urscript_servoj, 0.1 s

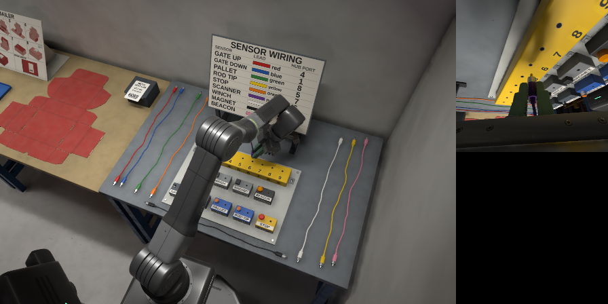R joints 17 59 52 24 95 -137, 609 -132 925, -27 51 -82, -89 -46 1, 13. Torso joints 463. Base. Camera -119 -367 2116, 49 24 -84, 34 -94 -6
servoj([0.2921, 1.0240, 0.9108, 0.4245, 1.6519, -2.3963])
rq_move(226)
set_torso([0.463])
set_base([0.000, 0.000, 0.0000])

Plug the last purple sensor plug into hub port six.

servoj([0.2952, 1.0329, 0.9249, 0.4329, 1.6283, -2.4097])
rq_move(255)
set_base([0.000, 0.000, -0.0002])
